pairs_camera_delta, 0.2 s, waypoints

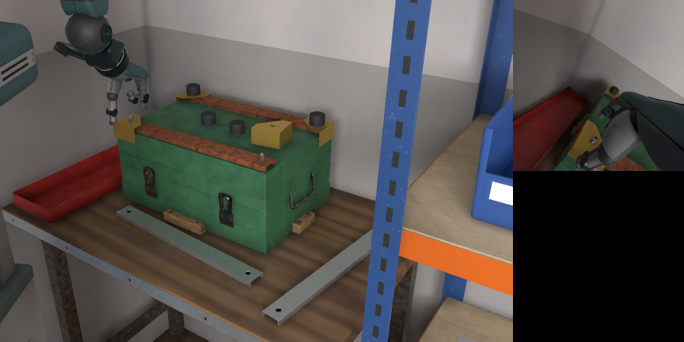R -267 -126 1191, -13 81 57, 55 -42 72, 50, tips 15 3 125, 15 91 126, 6 43 74. Base. Camera 634, -1 -89 -46

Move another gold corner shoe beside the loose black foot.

position x=+0 y=+14 z=+9 rotation rx=-0.3 ry=-0.5 rz=-0.8 grip=+1 thumb thumb_x=-1 thumb_y=+0 thumb_z=+0 index index_x=+0 index_y=+0 index_z=+0 middle middle_x=+0 middle_y=+0 middle_z=+0 | base forward=+0 left=+0 turn_left=+0.0
